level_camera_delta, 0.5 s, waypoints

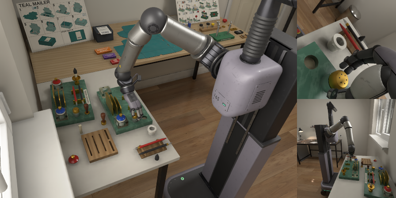R -14 795 808, 0 100 0, 54 0 -84, 37, tips 12 14 105, 20 64 105, 6 64 106, -9 34 54. Base. Camera 854, 4 65 76, 100 -6 0

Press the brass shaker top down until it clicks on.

R500484500500500500476t500513500i500487500m499487500r500500501 B500500500
